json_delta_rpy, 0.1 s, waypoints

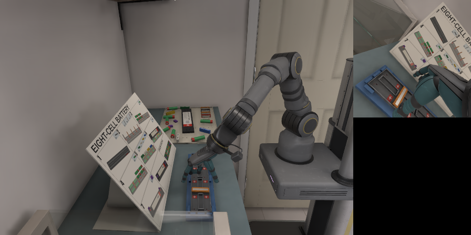R 460 303 935, -2 0 -100, 100 -1 -2, 60, tips 13 -10 103, 13 90 104, 5 36 62. Base. Camera 461 853 1389, 9 -91 -41, -100 -8 -6

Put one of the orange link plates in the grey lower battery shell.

{"arm": {"position": {"x": 0.6, "y": -0.3, "z": 1.2}, "rotation": {"roll": 0.0, "pitch": 0.0, "yaw": 1.8}, "grip": 0.74, "thumb": {"thumb_x": 0.0, "thumb_y": 3.4, "thumb_z": 0.5}, "index": {"index_x": 0.2, "index_y": -1.2, "index_z": -0.2}, "middle": {"middle_x": 0.0, "middle_y": 0.2, "middle_z": -0.2}}, "base": {"forward": 0.4, "left": 0.3, "turn_left": 0.0}}
